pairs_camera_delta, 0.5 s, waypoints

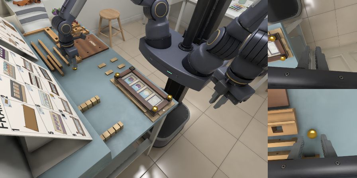R -341 -145 859, -7 64 77, 66 61 -44, 37. L 285 48 533, -8 64 76, 37 73 -58, 13. Base. Camera 634, 7 -64 -77

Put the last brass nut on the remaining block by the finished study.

R: position x=-3 y=+17 z=+22 | L: position x=+0 y=+1 z=+0 | base forward=+0 left=+0 turn_left=+0.0
